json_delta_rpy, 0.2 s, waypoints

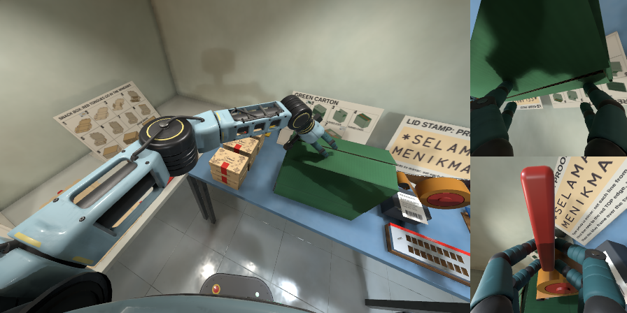R 417 -714 258, 99 7 -13, -10 -34 -94, 16, tips 18 -18 129, 19 14 128, -19 15 128, -19 -17 129. L 572 -246 286, 36 -61 -70, 86 51 0, 104, tips 17 59 131, 19 -61 131, -19 -60 131, -19 60 131. Base. Head 6 49. Camera 128 4 669, 66 7 -75, 10 -100 0

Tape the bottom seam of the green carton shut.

{"right": {"position": {"x": 6.7, "y": 20.2, "z": -4.1}, "rotation": {"roll": 1.5, "pitch": 0.2, "yaw": 0.1}, "grip": 0.01, "thumb": {"thumb_x": 0.2, "thumb_y": 13.2, "thumb_z": -5.0}, "index": {"index_x": 0.0, "index_y": -21.2, "index_z": -10.7}, "middle": {"middle_x": 0.0, "middle_y": -23.9, "middle_z": -12.9}, "ring": {"ring_x": 0.0, "ring_y": 24.7, "ring_z": -12.2}}, "left": {"position": {"x": 1.3, "y": 0.0, "z": -11.5}, "rotation": {"roll": 0.6, "pitch": 0.1, "yaw": 1.1}, "grip": 0.92, "thumb": {"thumb_x": 1.8, "thumb_y": 0.7, "thumb_z": -0.5}, "index": {"index_x": 0.0, "index_y": 2.0, "index_z": 0.8}, "middle": {"middle_x": 0.0, "middle_y": 0.1, "middle_z": 0.1}, "ring": {"ring_x": 0.0, "ring_y": -0.3, "ring_z": 0.1}}, "base": {"forward": 0.2, "left": 0.1, "turn_left": 0.0}, "head": {"pan": 0.1, "tilt": 0.0}}
